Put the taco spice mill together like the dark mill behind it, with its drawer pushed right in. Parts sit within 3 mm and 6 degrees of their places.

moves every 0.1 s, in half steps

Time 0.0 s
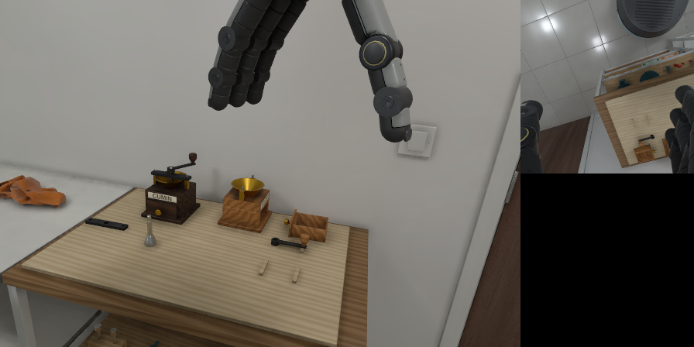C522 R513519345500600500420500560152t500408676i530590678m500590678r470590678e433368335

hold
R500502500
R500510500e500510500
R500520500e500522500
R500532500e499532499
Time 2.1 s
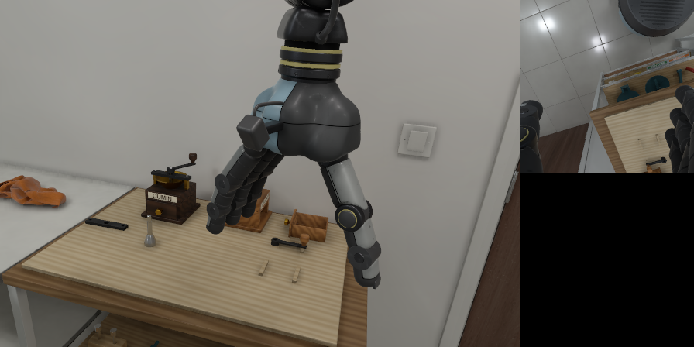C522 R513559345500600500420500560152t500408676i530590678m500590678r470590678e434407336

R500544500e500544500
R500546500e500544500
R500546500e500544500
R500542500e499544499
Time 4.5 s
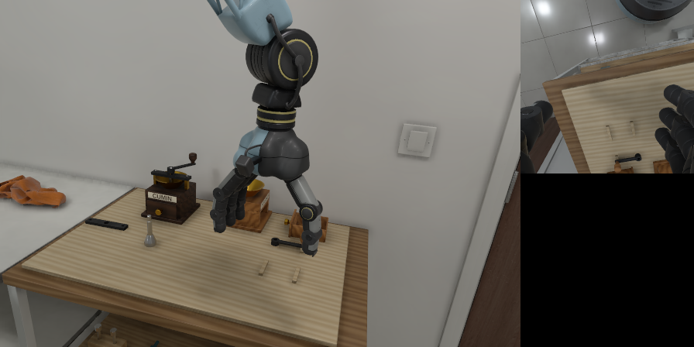C522 R508582394500600499413501550132t500421676i530576678m500576678r470576678e435432355

R487512614503492500500t500515502i500493501m500493501r500493501e503526557
R488512616501492501500t500499500i500499500m500499500r500499500
R487514614500492500500t500501500i500499500m500499500r500499500
R488514616501490499500t500495498i500503499m500503499r500503499
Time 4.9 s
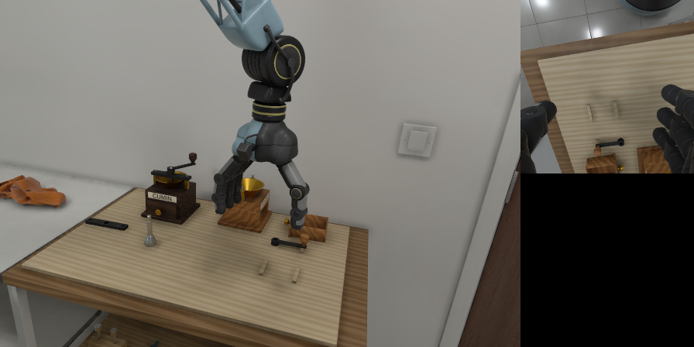C522 R506585418500600499411500545126t500424677i530573679m500573679r470573679e436438367

R485514616501490499500
R487514614501492499500t500498499
R489516614501492499500
R488516613500492500500
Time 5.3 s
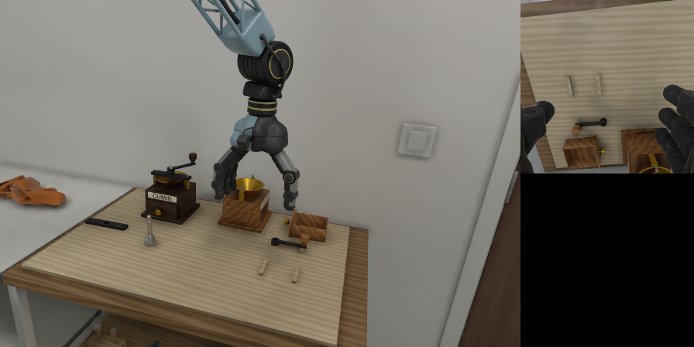C522 R503587439500600499408500540130t500423676i530575678m500575678r470575678e437446379

R487516614501492501500
R485516616503492500500e500550562
R487516614501492499500
R487518614501492499500
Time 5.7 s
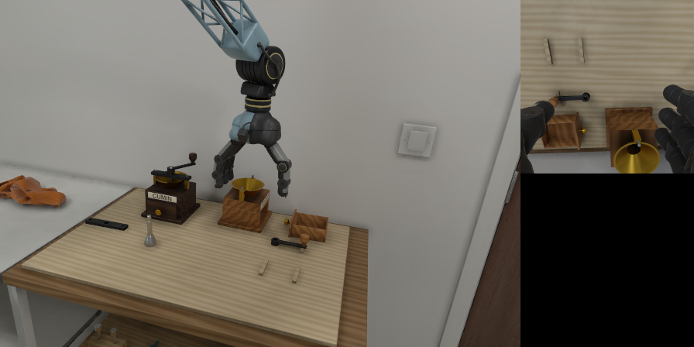C522 R500591466500600499406500534130t500422676i530575678m500575678r470575678e437456392

R490518614501492499500
R489520612501492499500
R488520613501492499500
R487524609503492500500
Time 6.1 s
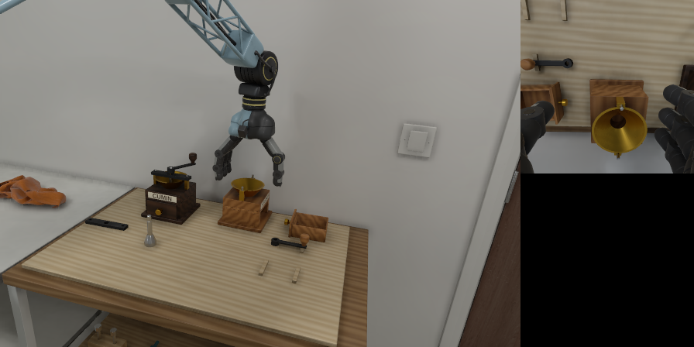C522 R498594486500600499404500529130t500422676i530575678m500575678r470575678e438471405

R491524596503492500500
R493524566
R496520541501496499500
R497510517
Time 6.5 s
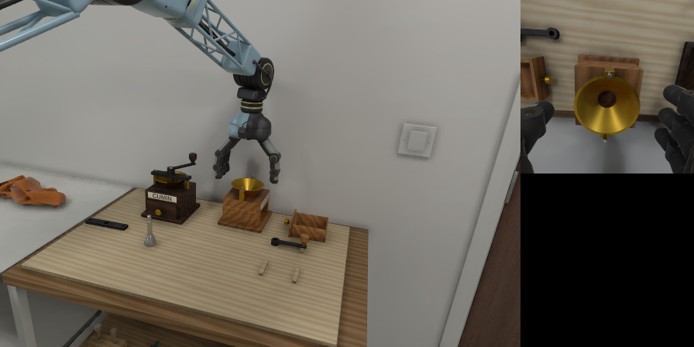C522 R497599502500600499403500525130t500422676i530575678m500575678r470575678e439485413

R501502504
hold
hold
R500508503
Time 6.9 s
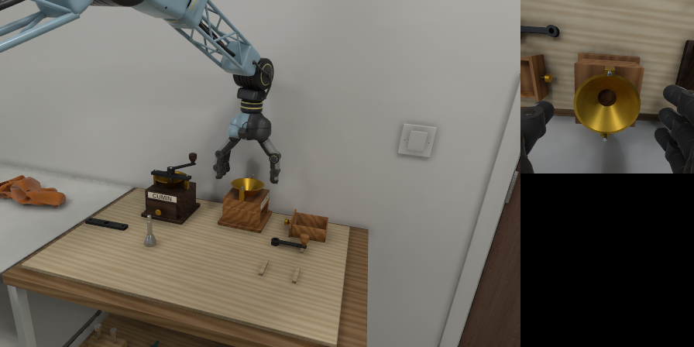C522 R497599502500600500403500525130t500422676i530575678m500575678r470575678e439485413

R500516503500502500500
R501530504
R501538504
R500548503
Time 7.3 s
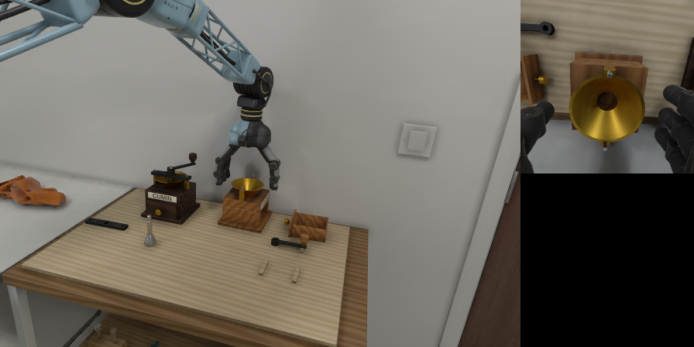C522 R497606503500600500403500526130t500422676i530575678m500575678r470575678e439489415

R500550503
R500550503
R500546500501502501500e500526511
R500536500e500520508
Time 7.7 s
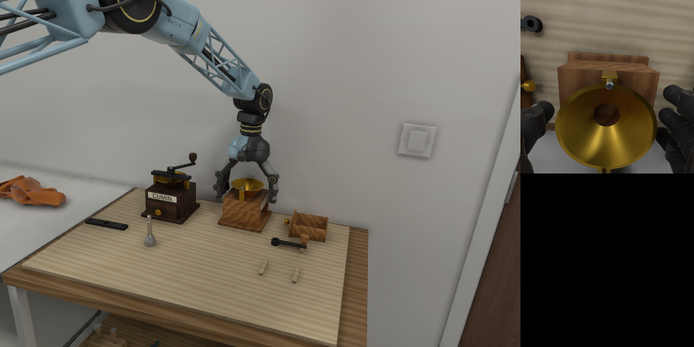C522 R497616503499600500404500526130t500422676i530575678m500575678r470575678e440495417

R500520500
R500510500
hold
hold
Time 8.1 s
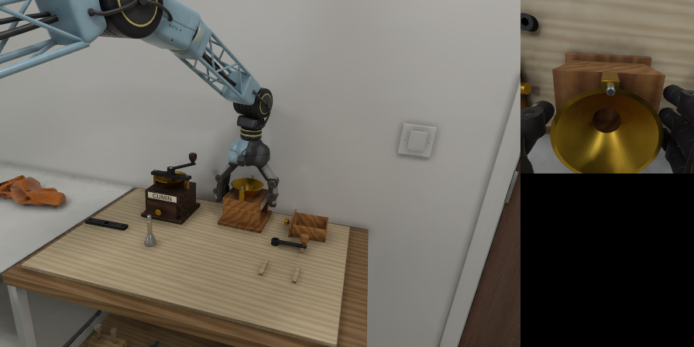C522 R497618504499600500404499526130t500422676i530575678m500575678r470575678e441497418

Rt500503500i500498500m500498500r500498500
Rt500507500i500494500m500494500r500494500
Rt500510500i500491500m500491500r500491500
Rt500511500i500489500m500489500r500489500
Ri500489500m500489500r500489500
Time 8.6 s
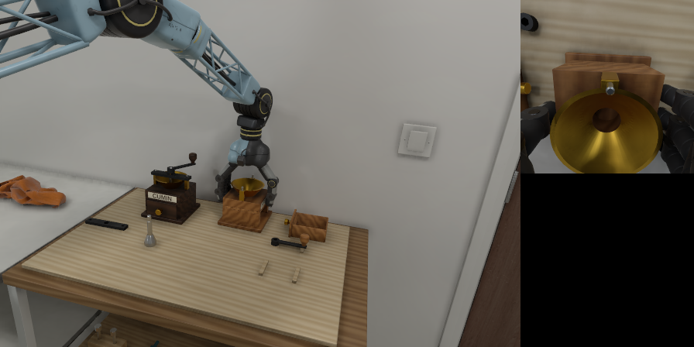C522 R497618504499600500404499526113t500431676i530567678m500567678r470567678e441497418

Rt500506500i500489500m500489500r500489500
Rt500494500i500499500m500499500r500499500
Rt500507502i500495501m500495501r500495501
Rt500522502i500489501m500489501r500489501
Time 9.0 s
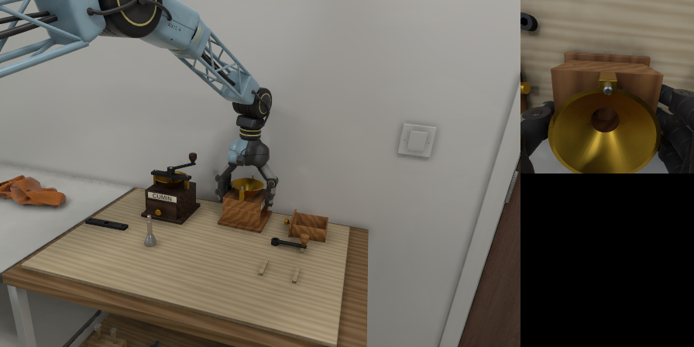C522 R497618504500600500404500526107t500432676i530562678m500562678r470562678e440496418

Rt500533499i500482500m500483500r500483500
Rt500530499m500483500r500483500
Rt500533497i500478499m500478499r500478499
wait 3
R501490499
R500482500
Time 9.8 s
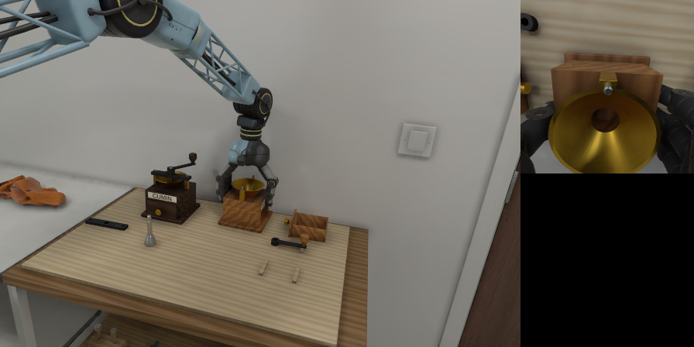C522 R497618504499600500404499526104t500433676i530560678m500560678r470560678e441496418

R500472497500504500500
R497464494500510500500
R497470489500520500500
R497476486500530500500
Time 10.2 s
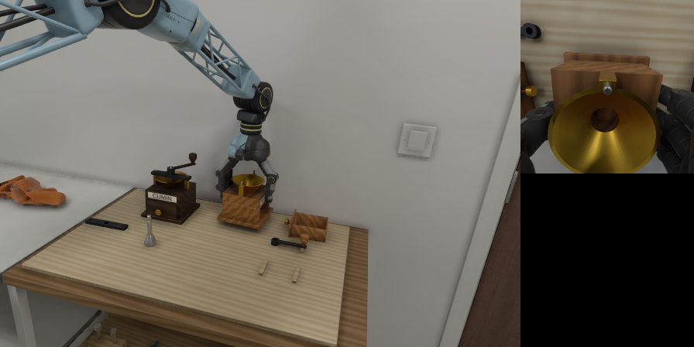C522 R497613502499600500406499533104t500433676i530560678m500560678r470560678e440493417

R496484482499538499500
R493488479499542499500
R493492476500546500500
R497492475500546500500
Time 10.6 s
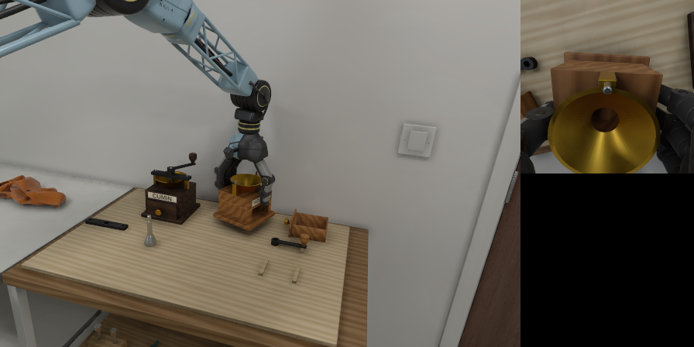C522 R496612499500600500417500556104t500433676i530560678m500560678r470560678e437488416

R496492473500546500500
R493494476500546500500
R492492477500546500500
R494494475499546499500
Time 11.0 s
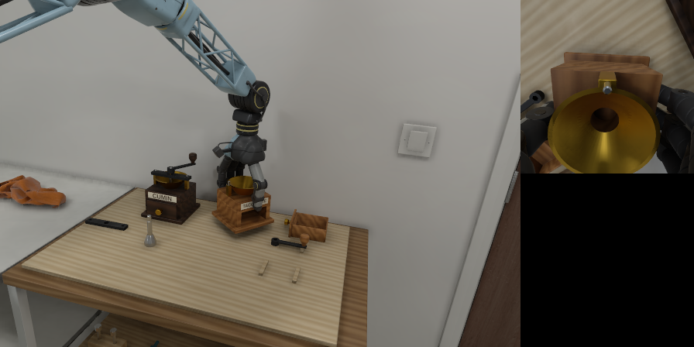C522 R495612494500600500444499583104t500433676i530560678m500560678r470560678e434483416

R494494475499546499500e475484506
R493492476500546500500e476484504
R493492476500546500500
R496492473500546500500
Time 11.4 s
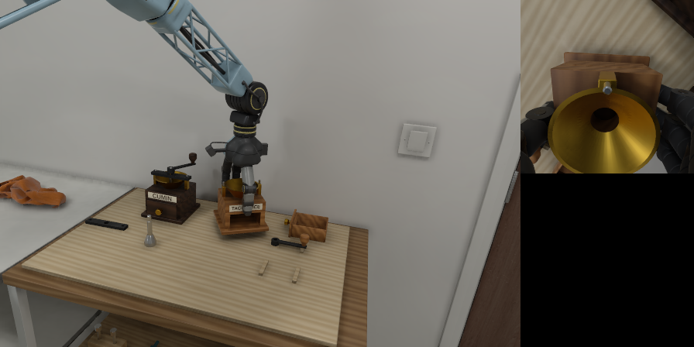C522 R493612489500600500475500597104t500433676i530560678m500560678r470560678e429480416

R494494475500546500500
R496492476500546500500
R494494477499544501500
R494494480497538500500
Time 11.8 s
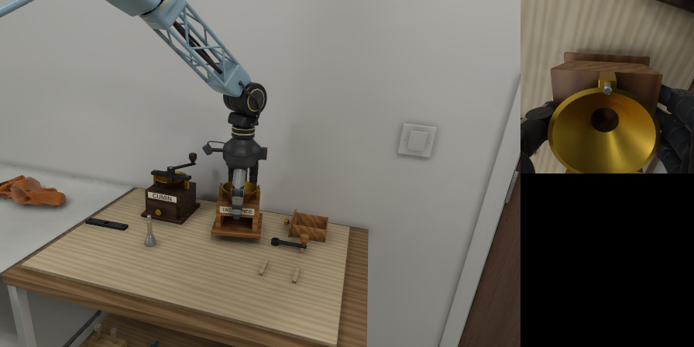C522 R493612484500600501504499600104t500433676i530560678m500560678r470560678e426477416

R494502483499530499500
R497508489500522500500
R499516493500512500500
R500520497
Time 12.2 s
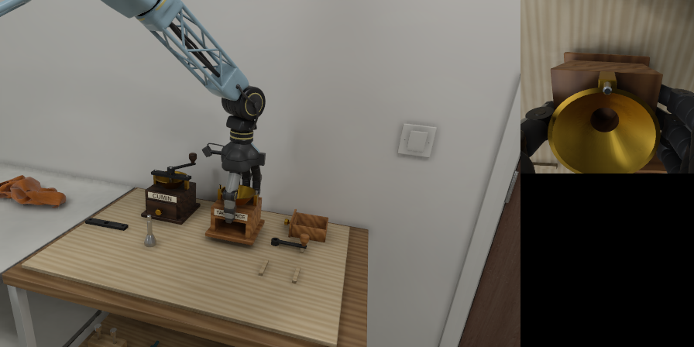C522 R492614481500600500524500597104t500433676i530560678m500560678r470560678e424478417

R499514499500500500500
R499506499
hold
hold
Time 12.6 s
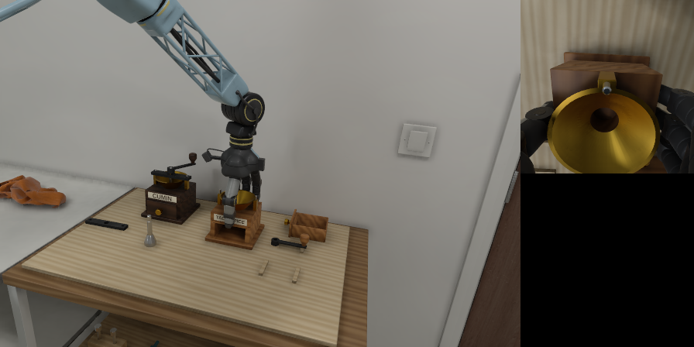C522 R492618481500600500525500597104t500433676i530560678m500560678r470560678e425479418

hold
R500494500
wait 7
Rt500533498i500482499m500482499r500482499
R499500499t500516501i500491500m500491500r500491500
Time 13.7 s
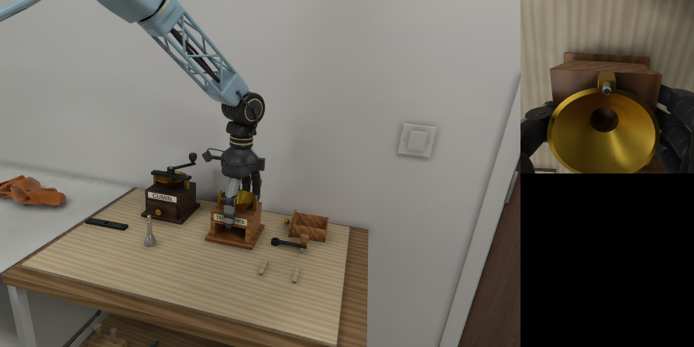C522 R492618481500600500525500597104t500432676i530559678m500559678r470559678e425479418

Rt500499500i500500501m500500501r500500501
R500498500i500501500m500501500r500501500
Ri500501500m500501500r500501500
Rt500501500i500501500m500501500r500501500
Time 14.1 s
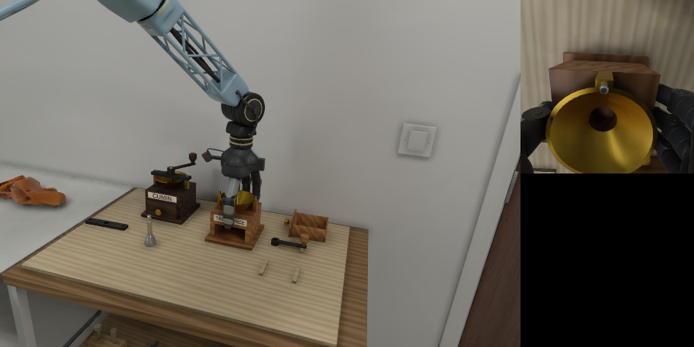C522 R492618481500600500525500597109t500429676i530561678m500561678r470561678e425479417

R500500500t500501500i500502500m500502500r500502500
Rt500497500i500506500m500506500r500506500
Rt500496500i500509500m500509500r500509500
Rt500492500i500511500m500511500r500511500
Rt500492500i500511500m500511500r500511500
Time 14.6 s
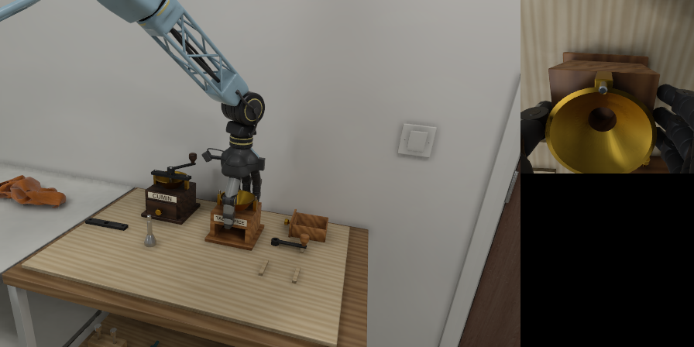C522 R492618481500600500525500597119t500426676i530568679m500567679r470567679e425479418

Rt500496500
hold
Rt500501500
hold
hold
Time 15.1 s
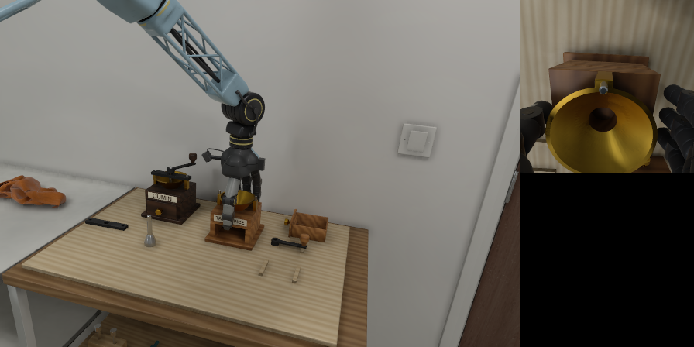C522 R492618481500600500525500597132t500421675i530576679m500576679r470576679e425479418

hold
R500488500t500503500i500500499m500500499r500500499
R501470501t500507500i500496499m500496499r500496499
R510440504t500510501i500493500m500493500r500493500
R524418507t500511500i500490500m500490500r500490500
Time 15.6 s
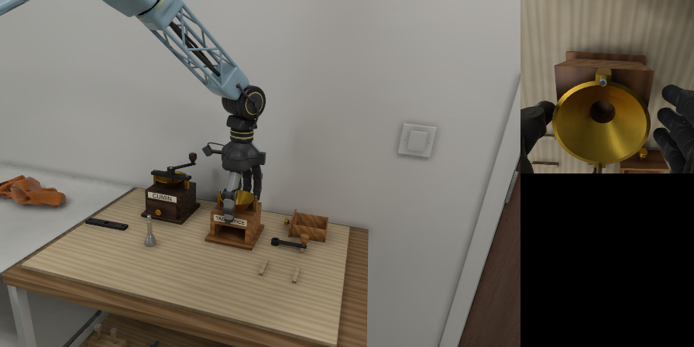C522 R492612481500600500525500597123t500427676i530573678m500573678r470573678e424476416

R552416513i500489500m500489500r500489500
R579432517t500501500i500501500m500501500r500501500
R600470522500498500500t500501501i500498500m500498500r500498500
R609502525t500502501i500497500m500497500r500497500
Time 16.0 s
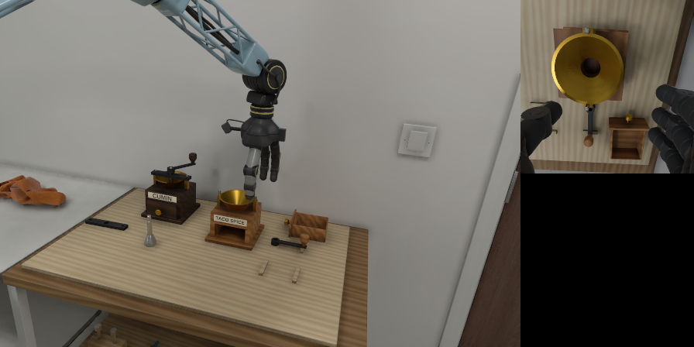C522 R504598484500600500525500597111t500432676i530567678m500567678r470567678e431478414

R610532523500498500500t500499500i500496500m500496500r500496500
R605548523t500502499i500496500m500496500r500496500
R593562520t500504499i500497500m500497500r500497500
R578564519503498500500
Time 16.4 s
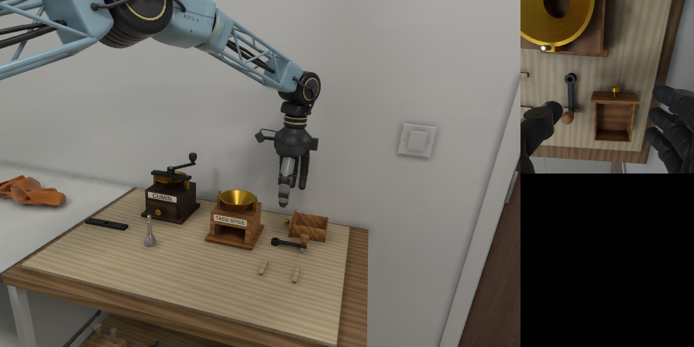C522 R528606489500600499523501597105t500434676i530562678m500562678r470562678e447502415

R552556513t500503500i500498500m500498500r500498500
R530540507t500514500i500491500m500491500r500492500
R510520501t500500501i500499500m500499500r500499500e514520494
Rt500499500i500502500m500502500r500501500
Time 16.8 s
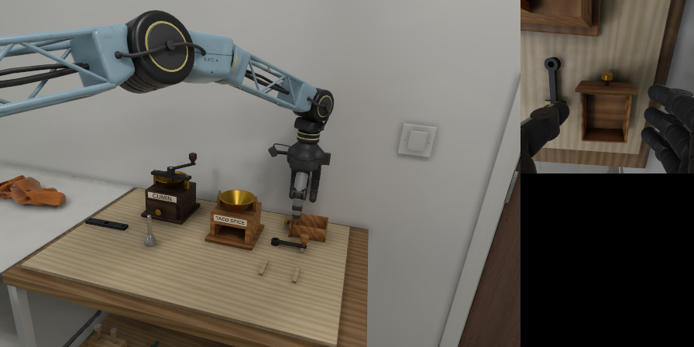C522 R535614491499600500523500597093t500441676i530557678m500557678r470557678e455517414

Rr500504500
hold
R499502501
R500508500
